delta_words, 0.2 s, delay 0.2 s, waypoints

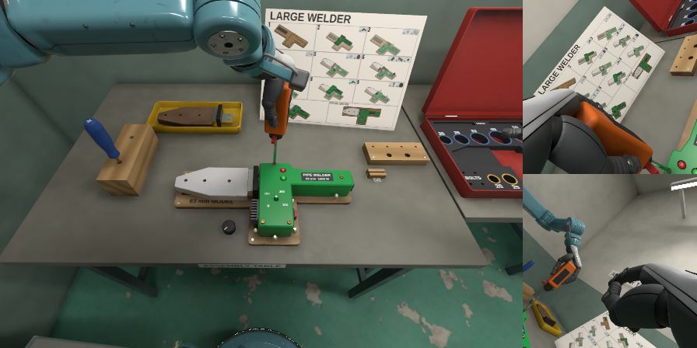R 404 290 245, -68 58 44, -49 -81 31, 0, tips 33 78 95, 29 110 121, 6 40 65. L 25 283 359, -1 100 2, -45 2 -89, 34, tips 26 -21 124, 24 -72 126, 7 -68 125. Base. Head 6 53. Camera 1265, 0 80 60, 100 0 0

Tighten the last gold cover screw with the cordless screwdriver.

R right 0t500500500i500501500m500500500 L down 12 ccw 1 close 15t499457482i497524493m499519491 B500499500 E501500
